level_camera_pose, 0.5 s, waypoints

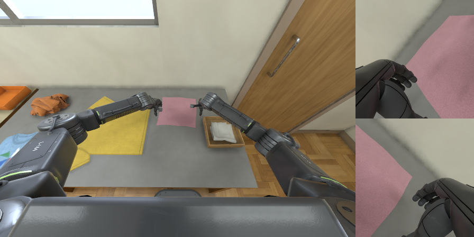R 143 583 483, 0 100 -1, 7 1 100, 63, tips 12 2 104, 18 77 105, 3 78 105, -11 77 102, -23 79 90. L -124 584 481, 1 100 1, -25 1 -97, 63, tips 12 -1 104, 18 -77 105, 3 -77 105, -11 -78 102, -23 -78 90. Base. Head 0 54. Camera 1445, 0 82 58, 100 0 0
R536646371500600499507501600063t500500500i500500500m500500500r500500500l500500500 L469646370501600501475501403063t500500500i500500500m500500500r500500500l500500500 B500500500 E500500

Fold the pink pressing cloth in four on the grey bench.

R528655383500600501507499600064t500501500 L475654387501600502488502401063i500501500r500501500l500499500
